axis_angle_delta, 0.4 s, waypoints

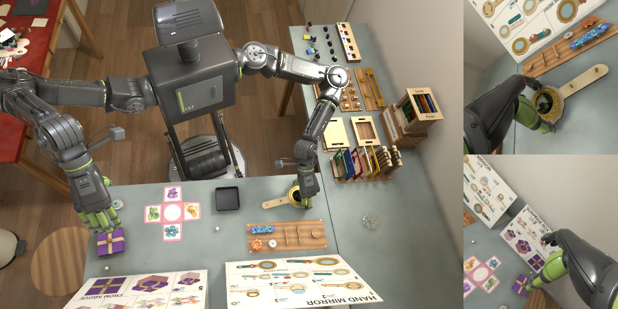R 411 -337 1221, -1 1 -100, 100 -5 -1, 96, tips 15 -12 123, 21 106 124, 4 106 125, -13 107 122, -28 104 102. L 488 252 821, 0 0 -100, -99 13 0, 91, tips 16 6 124, 24 -99 125, 6 -100 125, -10 -41 60, -22 -40 54. Base. Camera 711 -146 1940, -40 17 -90, 38 92 1

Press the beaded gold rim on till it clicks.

right position: 0.0 0.0 0.0; rotation: -0.99 0.13 0.07 0.1
left position: 0.1 0.0 0.5; gripper: 9.0; thumb: -0.1 0.0 0.0; index: 0.0 0.0 0.0; middle: 0.0 0.1 0.0; ring: 0.0 0.0 0.4; little: 0.0 0.2 0.4
base: 0.0 0.0 0.0
